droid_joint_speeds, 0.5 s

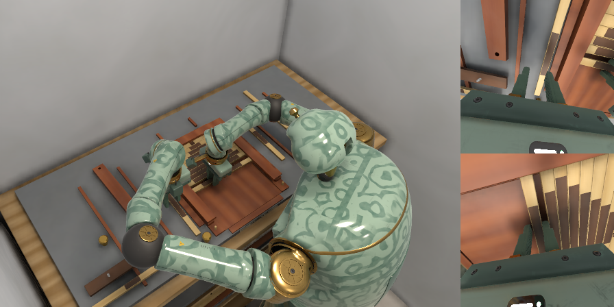R joints 90 19 -75 108 123 -132 63, 475 -45 43, 9 -2 -100, 94 -34 9, 21. L joints 125 31 -107 103 134 -96 75, 513 126 98, 0 0 -100, -37 -93 -1, 30. Torso joints 202. Base. Camera 41 663 1137, 31 -58 -76, -85 -52 5

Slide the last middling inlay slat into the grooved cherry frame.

[0.20, 0.04, -0.02, 0.03, 0.21, 0.01, 0.05, 0.73, 0.00, 0.00, 0.00, 0.00, 0.00, 0.00, 0.00, 0.73, 0.000, 0.000, 0.000, 0.000]
